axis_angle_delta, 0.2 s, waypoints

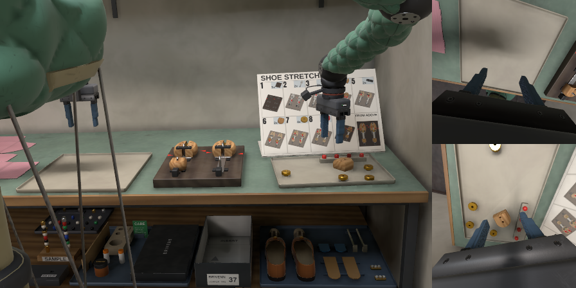R 855 -418 110, -1 0 -100, 73 69 0, 67. L 626 325 173, 0 0 -100, 30 -95 0, 70. Base. Camera -509 -623 507, 88 38 -29, 38 -92 -5

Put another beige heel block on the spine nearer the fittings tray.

right position: 1.5 -3.2 -2.9; rotation: -0.01 -0.04 1.00 10.2
left position: 0.0 0.0 0.0
base: 0.0 0.0 0.0
